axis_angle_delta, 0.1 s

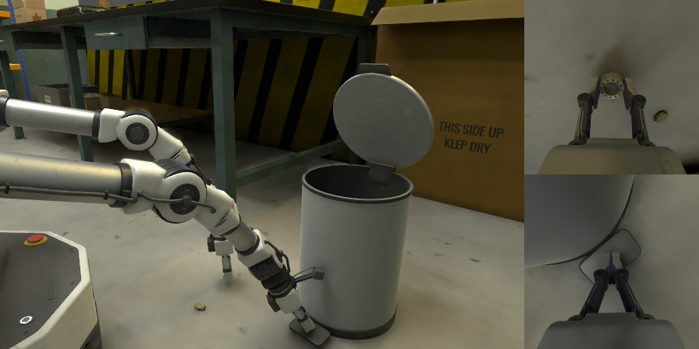R 738 -174 35, 47 -18 -86, -34 -94 1, 0. L 649 125 33, 9 -4 -100, -34 -94 0, 35. Camera 287 -777 679, 45 84 -32, 88 -47 0

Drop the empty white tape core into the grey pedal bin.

right position: -0.1 0.0 -0.4; rotation: 0.85 0.49 0.19 0.1; gripper: 0.1
left position: 1.2 -1.1 5.0; rotation: -0.68 -0.47 -0.57 3.6; gripper: 0.0
